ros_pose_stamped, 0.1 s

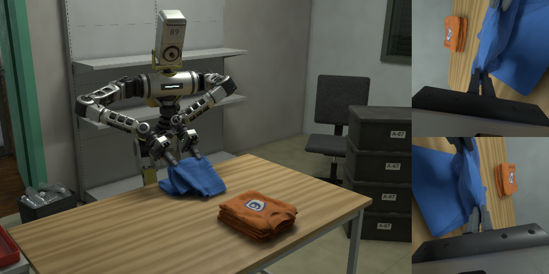R 542 -142 117, 68 43 -59, 59 17 79, 6. L 508 -20 117, 78 16 -61, -58 -17 -79, 6. Base. Camera 2145 -672 778, -88 37 -30, 39 92 0
right_pose: {position: {x: 0.5422, y: -0.1416, z: 0.1169}, orientation: {x: 0.497, y: 0.741, z: 0.412, w: 0.183}}
right_gripper: {position: 0.0060}
left_pose: {position: {x: 0.5077, y: -0.0196, z: 0.1171}, orientation: {x: -0.708, y: 0.549, z: -0.287, w: 0.338}}
left_gripper: {position: 0.0061}
base: {forward: 0.0000, left: 0.0000, turn_left: 0.000}

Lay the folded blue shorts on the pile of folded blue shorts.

right_pose: {position: {x: 0.5300, y: -0.1453, z: 0.1057}, orientation: {x: 0.491, y: 0.737, z: 0.422, w: 0.193}}
right_gripper: {position: 0.0052}
left_pose: {position: {x: 0.4946, y: -0.0231, z: 0.1062}, orientation: {x: -0.702, y: 0.545, z: -0.296, w: 0.350}}
left_gripper: {position: 0.0058}
base: {forward: 0.0000, left: 0.0001, turn_left: 0.000}
